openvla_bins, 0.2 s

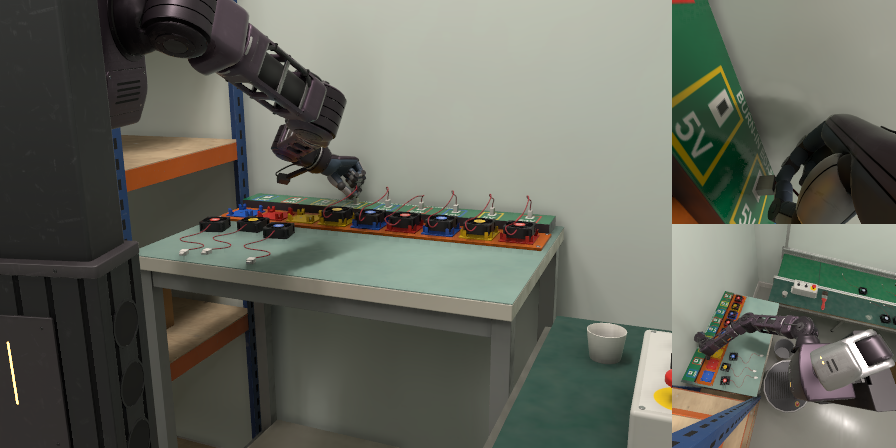R 51 -58 1563, 62 79 3, 45 -39 80, 0, tips 13 34 89, 17 41 90, 6 37 56, -8 34 50, -18 33 45. Base. Camera 379, -3 -97 -25

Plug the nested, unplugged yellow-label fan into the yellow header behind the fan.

128 124 127 128 128 128 0 128 128 128 128 128 128 128 128 127 128 129 127 128 128 127 128 128 128
